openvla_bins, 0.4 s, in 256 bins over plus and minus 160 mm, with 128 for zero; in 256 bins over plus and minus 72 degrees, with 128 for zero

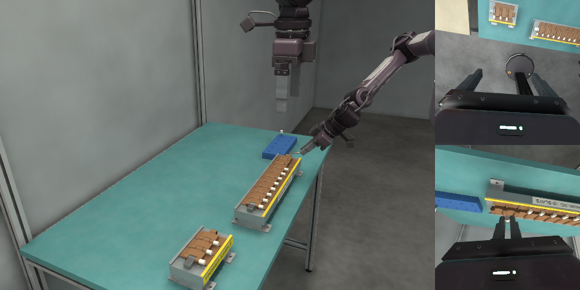R 326 20 1293, -57 57 59, -28 54 -79, 10. L 146 -96 703, 3 91 41, 40 -39 83, 110. Base. Camera 684, -3 -91 -41

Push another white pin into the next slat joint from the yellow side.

126 161 119 119 138 144 1 128 128 128 128 128 128 255 128 128 128
